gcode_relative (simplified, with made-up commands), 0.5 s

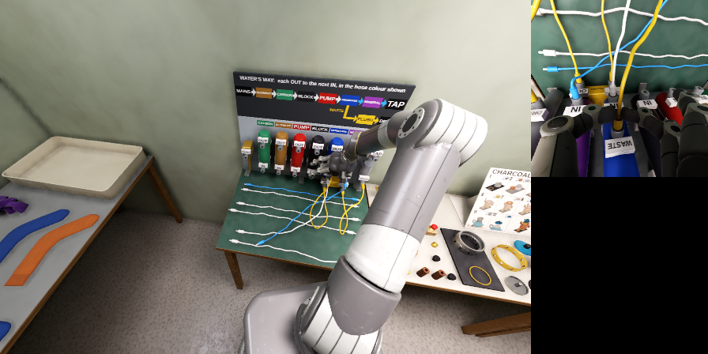R 665 -264 958, 35 6 -93, 31 93 18, 4, tips 0 -16 158, 30 96 175, 0 11 160, -30 97 175. Base. Head -8 48. Camera 19 145 1711, 66 -9 -74, -14 -99 0

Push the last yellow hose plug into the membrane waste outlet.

G91 G1 X0.0 Y0.0 Z0.0 A0.0 B0.0 C0.0 S12.7
M100 (thumb) 0.0 -7.2 1.4
M100 (index) 0.0 20.4 -12.0
M100 (middle) 0.0 11.8 1.6
M100 (ring) 0.0 19.1 -13.3
M100 (base) -0.4 0.0 0.0
